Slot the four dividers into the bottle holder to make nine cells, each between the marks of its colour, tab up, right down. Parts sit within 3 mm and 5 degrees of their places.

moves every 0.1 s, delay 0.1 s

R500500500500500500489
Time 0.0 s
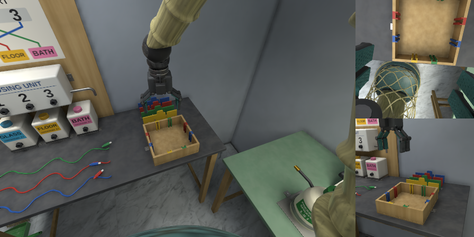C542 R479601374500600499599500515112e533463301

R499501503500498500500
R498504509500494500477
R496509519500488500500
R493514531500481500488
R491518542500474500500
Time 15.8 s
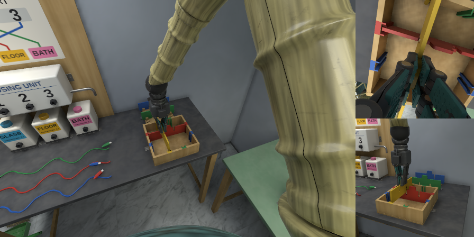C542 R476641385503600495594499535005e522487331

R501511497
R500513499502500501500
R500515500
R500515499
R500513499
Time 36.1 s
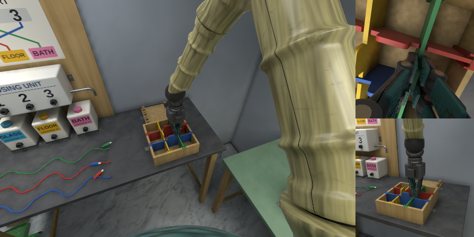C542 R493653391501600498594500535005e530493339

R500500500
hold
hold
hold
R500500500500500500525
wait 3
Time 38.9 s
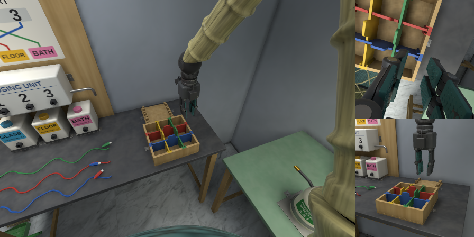C542 R506620392501600498594500535031e549474322

hold
hold
hold
hold
hold
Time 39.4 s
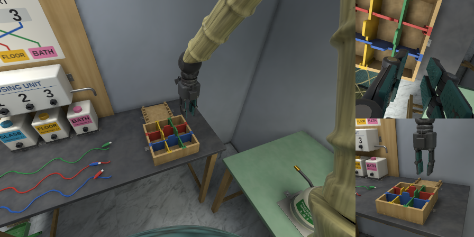C542 R506620392501600498594500535031e549474322

done
